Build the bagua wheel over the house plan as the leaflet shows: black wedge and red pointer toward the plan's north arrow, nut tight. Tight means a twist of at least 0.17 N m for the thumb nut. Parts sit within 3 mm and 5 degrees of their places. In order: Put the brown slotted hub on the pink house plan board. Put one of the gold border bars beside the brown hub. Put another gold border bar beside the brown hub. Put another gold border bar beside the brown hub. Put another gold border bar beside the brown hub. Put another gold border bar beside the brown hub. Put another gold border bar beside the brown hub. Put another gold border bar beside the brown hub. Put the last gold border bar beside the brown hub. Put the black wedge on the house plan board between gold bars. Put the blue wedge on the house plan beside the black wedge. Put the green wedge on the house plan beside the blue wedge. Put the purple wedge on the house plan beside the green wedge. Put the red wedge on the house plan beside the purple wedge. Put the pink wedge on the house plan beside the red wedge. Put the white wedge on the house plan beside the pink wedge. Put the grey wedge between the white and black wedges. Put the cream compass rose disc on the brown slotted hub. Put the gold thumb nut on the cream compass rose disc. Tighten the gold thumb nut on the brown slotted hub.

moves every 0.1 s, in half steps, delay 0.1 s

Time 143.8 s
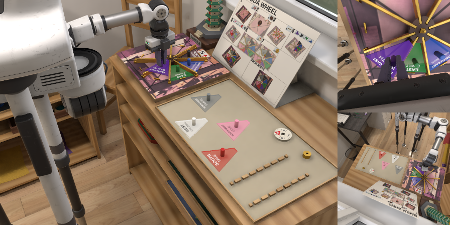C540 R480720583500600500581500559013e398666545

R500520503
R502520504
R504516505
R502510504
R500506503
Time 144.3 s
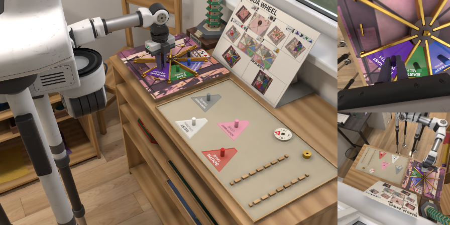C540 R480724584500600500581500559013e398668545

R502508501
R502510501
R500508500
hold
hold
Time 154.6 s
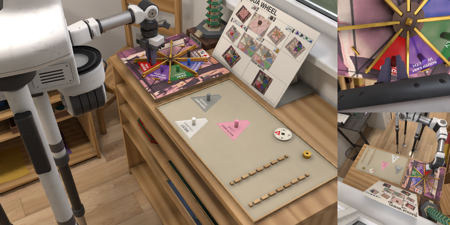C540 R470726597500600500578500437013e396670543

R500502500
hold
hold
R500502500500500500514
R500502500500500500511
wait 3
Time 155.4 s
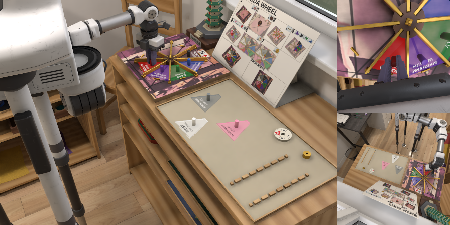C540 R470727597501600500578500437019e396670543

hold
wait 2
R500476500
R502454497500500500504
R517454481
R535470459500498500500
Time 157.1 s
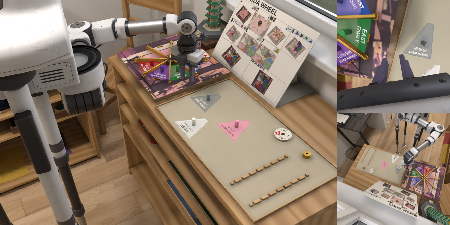C540 R507718550500600501582501443028e417667550

R584500398498494499500
R584500398500494500500e607506499
R585500396500496500500
R586502399500496500500
R580508403
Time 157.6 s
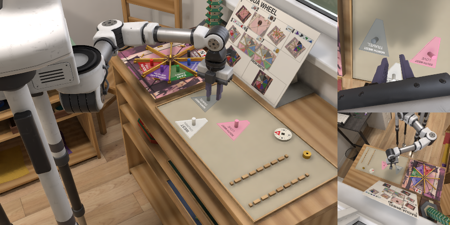C540 R529718522500600500585501447028e443667550

R573516412500498497500
R551528438500498497500
R526534467
R510524487
hold
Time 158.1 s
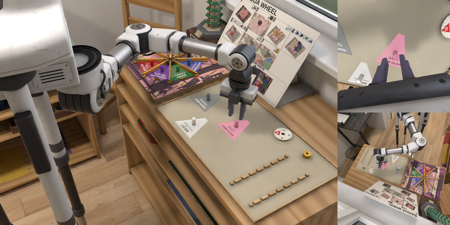C540 R545723503500600500586500449028e464669545

hold
hold
R500510503
R500520503
R499526502499500502500
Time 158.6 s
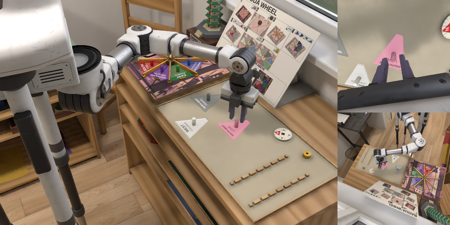C540 R545725503500600500586500449028e464670545

R500526500
R500522500
R500516500
hold
hold
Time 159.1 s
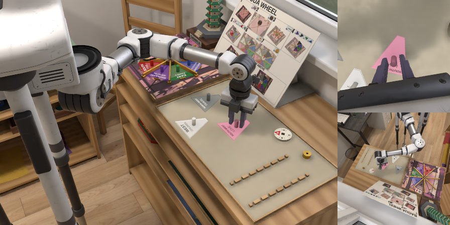C540 R545731503500600500586500449028e464673545

R500500500500500500472
hold
hold
hold
hold
hold
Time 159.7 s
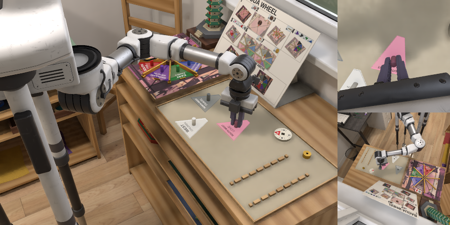C540 R545731503500600500586500449013e464673545

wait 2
R500474500
R499446504e500482503
R487428520500502500500
R470428542500506500500
R451444570500512500500
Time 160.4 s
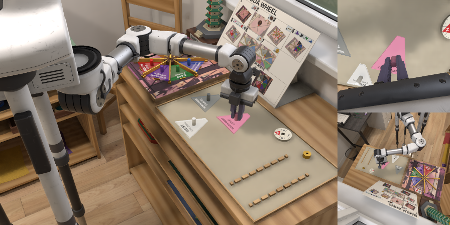C540 R544722505500600500586500448013e463670546

R433468593500518500500
R424488605500524500500
R422498607499526502500
R422500607499528502500e402506505
R424500608500528500500
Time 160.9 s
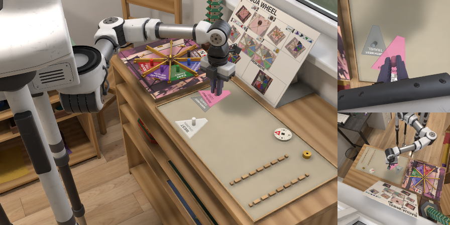C540 R527714529500600500575499434013e440665551

R424500608502530501500
R422502607502532501500
R422500607500532500500
R422500607500532500500e437498489
R422500607500532500500e446502488
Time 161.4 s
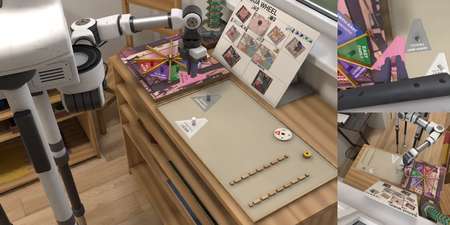C540 R507714557500600500554500416013e417665550

R424500605500532500500e457498490
R424498608500532500500e465496490
R422500607500530500500
R424502605500528500500
R424502605502526501500
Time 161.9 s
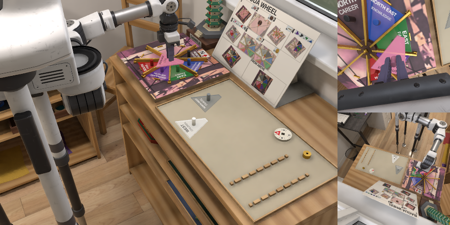C540 R488714586500600499528499404013e406665547

R429506602502522501500
R436512592502518501500
R454524566502512501500
R473532538
R491524515
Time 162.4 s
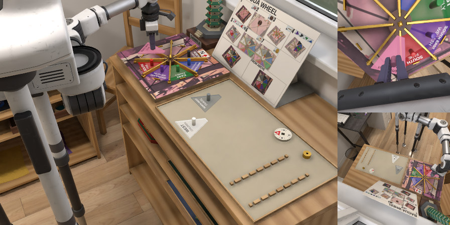C540 R470716611500600499511499401013e406663548

hold
hold
hold
R500506500501502498500
R500512500
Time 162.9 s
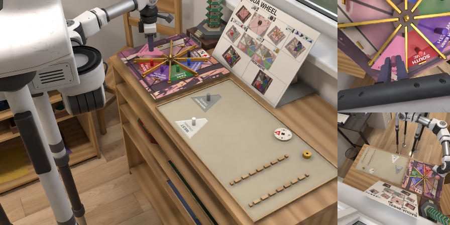C540 R469719613500600500510500401013e406665548

R501520498501500498500
R504522498
R506518499
R507514498
R504510498
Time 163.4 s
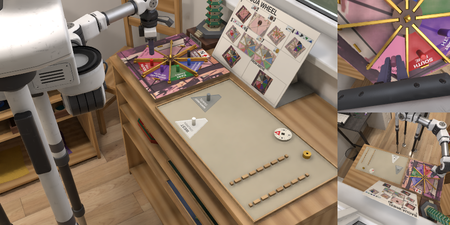C540 R470724613501600501510501400013e406667547

R501508498
R501508498
R501510498
hold
R500504500
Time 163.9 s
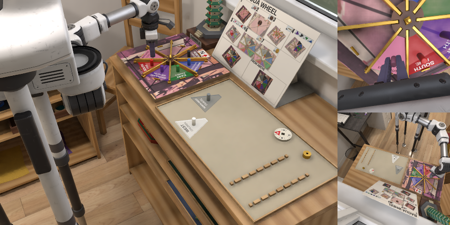C540 R470726612501600501510501400013e406668547

hold
hold
R502500501500500500514
R500500500500500500511
hold
hold
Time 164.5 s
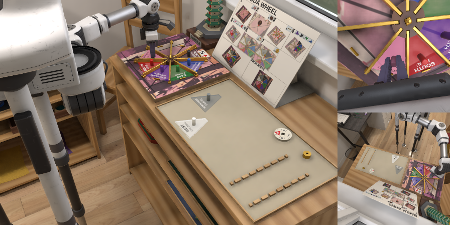C540 R470727612500600501510501400013e406668547

hold
hold
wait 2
R500478500
R501458498
R506456482
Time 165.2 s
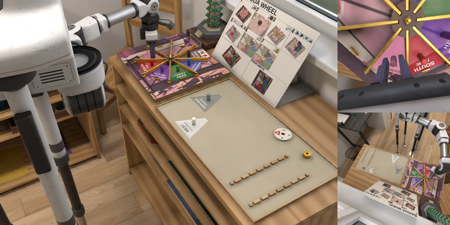C540 R470725612500600501510501400024e406668547

R516468459500498500504
R529480429500494500500
R537488403500490500500e473510489
R541494388500488500500
R544498385500486500500
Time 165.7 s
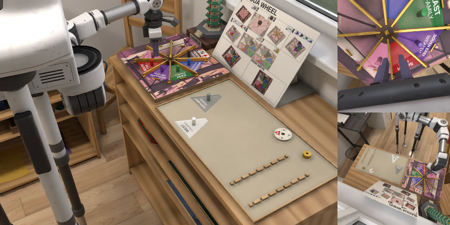C540 R476718598500600501514501401024e401665546

R546502381499486502500
R546500381497484500500
R546500381498484499500
R546500381498484499500
R546500381497484500500
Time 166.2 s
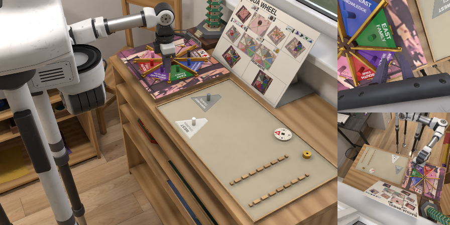C540 R487717567500600502527501404028e399667545

R548500383497484500500
R546500381498484499500e545512514
R546500381498484499500e556514516
R545500383500486500500e565508517
R545500386500488500500e576504516
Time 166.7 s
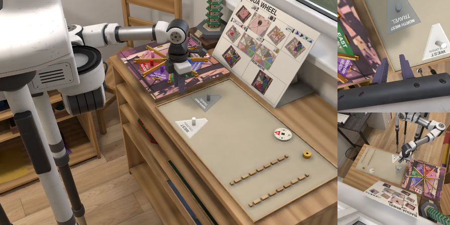C540 R498717535500600501541500409028e409670548

R542508391498488499500
R537518403497490500500
R527530432
R515534464
R504522485
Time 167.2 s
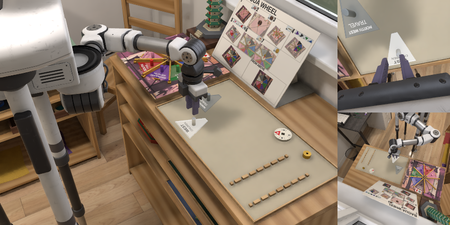C540 R508721509499600500549500413028e428672551

R501508496
hold
hold
R500510500
R500520500
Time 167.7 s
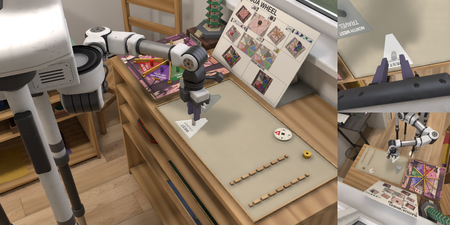C540 R509724507500600500549500413028e429673550

R500526500501500498500
R500526500
R500522500
R502514501
R500508500
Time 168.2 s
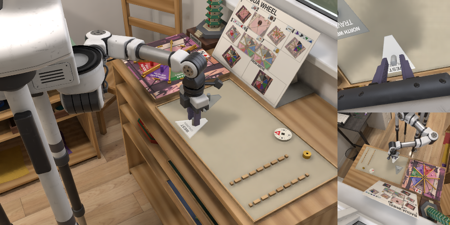C540 R509730507500600500549500413028e428676550

hold
R500500500
R500500500500500500472
hold
R500500500
hold
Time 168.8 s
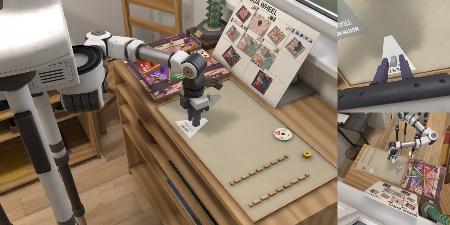C540 R509731507500600500549500413018e428676550

hold
hold
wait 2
R500474500
R499446504e499480504
R493428525500506500500e486468505
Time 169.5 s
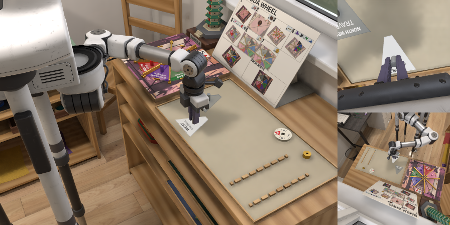C540 R509727508500600500549500413013e428675550

R486426550499512502500e466464504
R478444584499526502500e448472498
R471470612500538500500
R469490625500548500500
R468498630500554500500
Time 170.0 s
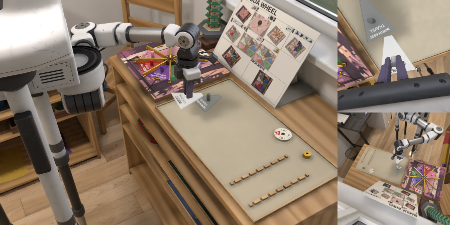C540 R504714528501600500528500404013e418668550

R468500630500560500500
R466500628500564500500e469498491
R468500627502566501500
R468502630502566501500
R468502630500568500500
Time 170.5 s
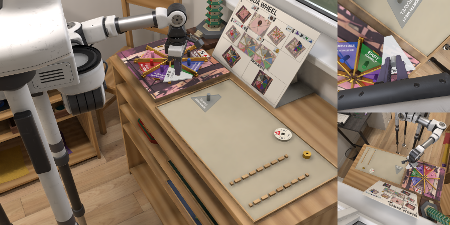C540 R495713565500600499467499406013e407666548

R468502630500568500500
R469502628501566498500
R469502628501562498500
R469502628500560500500e537496508
R469502628502556501500
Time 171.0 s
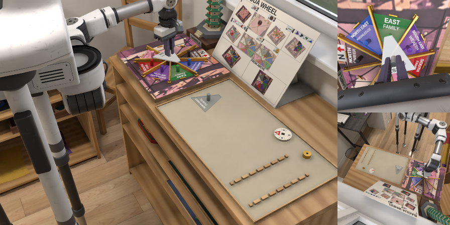C540 R488714596501600499424500435013e410663549

R471508622503548500500
R474512612503538500500
R482524579502524501500
R493532545502512501500
R498524519
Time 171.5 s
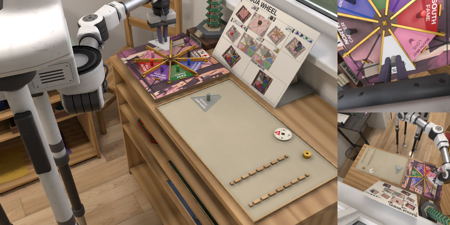C540 R481717623500600499407500464013e426662551

hold
hold
hold
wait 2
R503500500
hold
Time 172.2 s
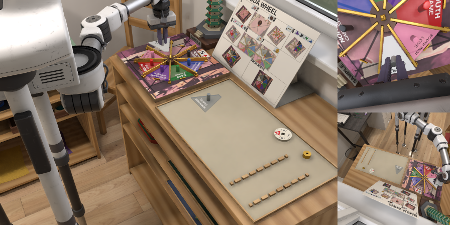C540 R481719625500600500406500465013e428663551

hold
hold
R501506498501500498500
R501512498504500498500
R498520499
R500522497
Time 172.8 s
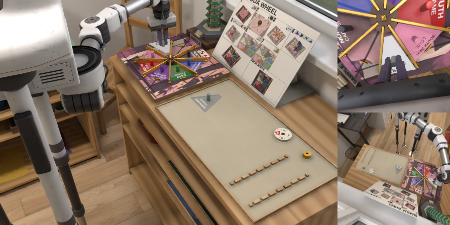C540 R482721624501600501406501465013e427664551

R502520497
R504514495
R501510496
R500508497
R501508498
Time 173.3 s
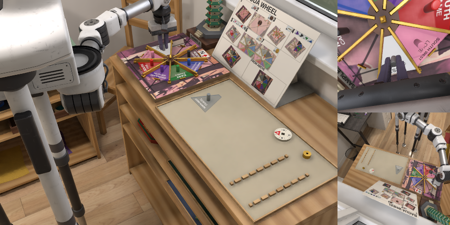C540 R482725623501600501406501465013e426666551

R501508498
R500506500
R500504500
hold
R500502500
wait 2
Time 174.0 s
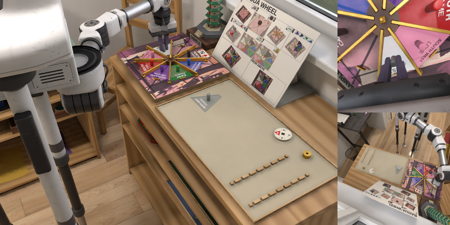C540 R482726623501600501406502465013e426667551

R500502500500500500514
R500502500500500500511
hold
hold
hold
hold
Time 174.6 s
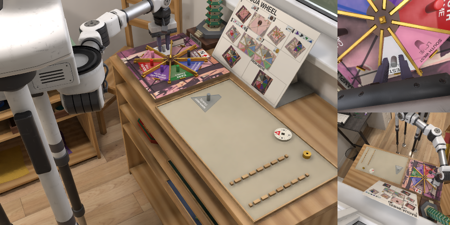C540 R482727623501600501406502465024e426667551

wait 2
R500478500
R502456497500500500504
R510454480500492500500
R524468456500480500500
R540482425500460500500
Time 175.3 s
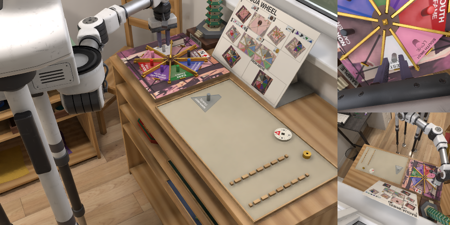C540 R484719620501600501408502461027e423664551

R552490404500442500500
R556496394500428500500
R555500396500422500500e485516496
R552500401500422500500e500518500
R551500405497422500500
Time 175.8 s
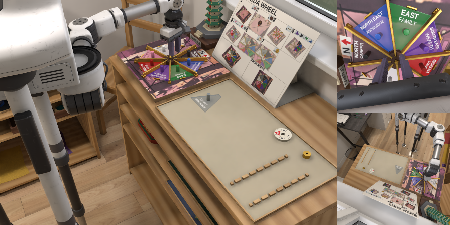C540 R495717597501600502439502421028e417665550

R549500407498420499500
R549500407498420499500
R549500407500422500500
R552500404498422499500
R554500400498420499500
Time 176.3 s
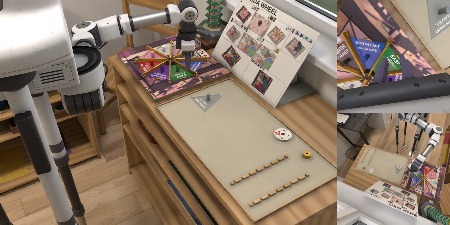C540 R508717572500600501506501400028e420668550

R556500394498422499500
R555508396500430500500e550522501
R552518404500442500500
R537528433498464499500
R520534465
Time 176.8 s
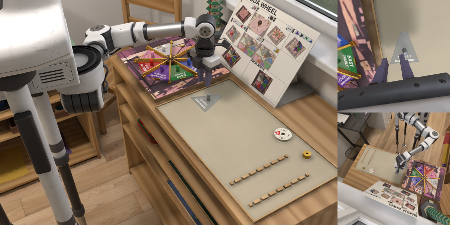C540 R522719545500600500565500424028e431672551

R507524485500496500500
hold
R500500500500500500500
hold
R500502503
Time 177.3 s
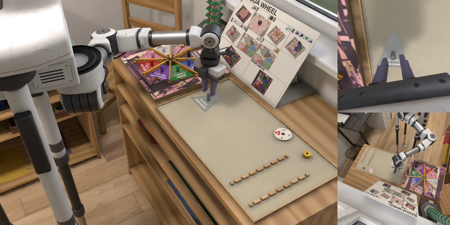C540 R524724540500600500570500428028e434675550

R500510503
R500518503
R502524501
R500526500
R500522500
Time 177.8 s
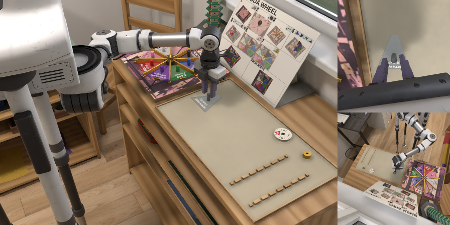C540 R524727541500600500570500428028e434676550

R500514500
R500506500
hold
R500500500500500500472
hold
hold
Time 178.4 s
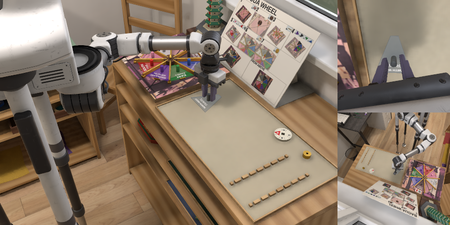C540 R524731541500600500570500428028e434678550

hold
hold
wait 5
R499500502
hold
hold
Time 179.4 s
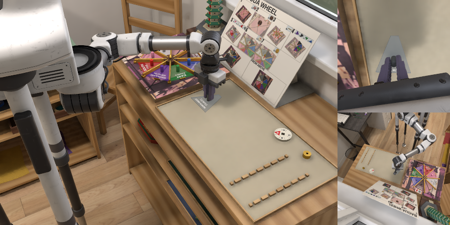C540 R524731541500600500570500428013e434678550

hold
R500474500
R499446504500502500500
R490426525500514500500
R482428549500528500500
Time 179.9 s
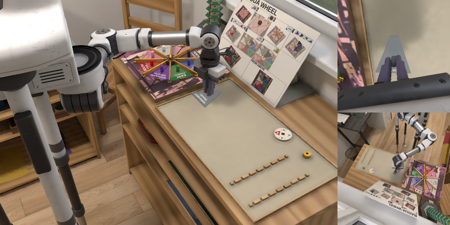C540 R524723542500600500569500427013e434675550

R474448576497550500500e475472503
R471472594497570500500e476480502
R468490597500580500500e474486500
R471496589500582500500e480488500
R472500582500582500500
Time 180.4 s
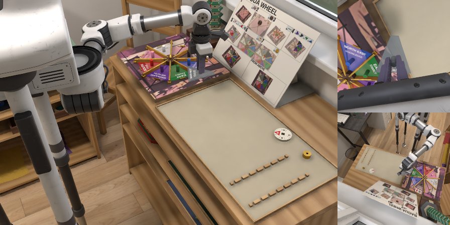C540 R517714563500600499520499402013e428668551

R474502579500582500500
R476502577501582498500
R475500574500582500500
R475500574500582500500
R475500574500582500500
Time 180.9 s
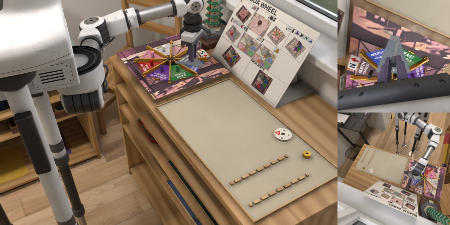C540 R511714584500600499448499415013e426665551

R474500576500582500500
R473500580501582498500
R472500585501582498500
R470502588500580500500
R471506594500578500500
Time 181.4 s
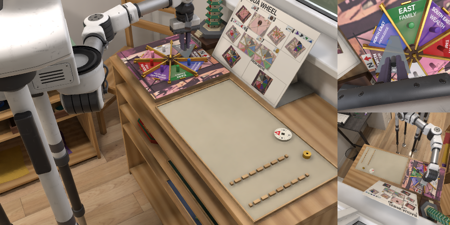C540 R504714606500600500404500472013e430662551

R471514594500570500500
R476526570500548500500
R485532542502524501500
R494522521
R499508507
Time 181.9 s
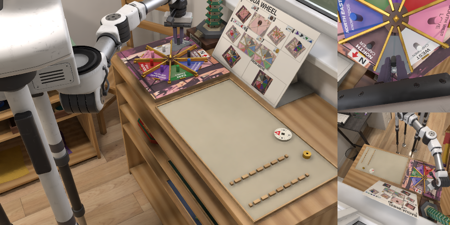C540 R498719624500600499401500516013e444662551

hold
hold
R500506497501500498500
R501510496502502497500
R500516497502500497500
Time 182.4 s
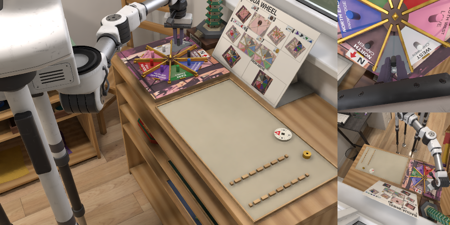C540 R498720624500600501401500516013e445662551

R501520498
R500520497
R499514494
R496510495
R497508498
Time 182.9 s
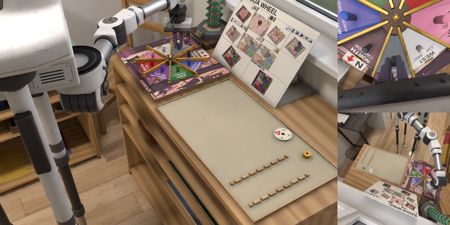C540 R498724623501600501401501516013e441665551

R500508500
R500508500
R500506500
R500504500
hold
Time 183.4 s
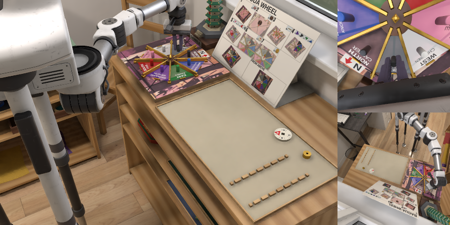C540 R498726623501600501401501516013e441666551

hold
R500502500500500500514
R500502500500500500511
hold
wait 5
R500478500
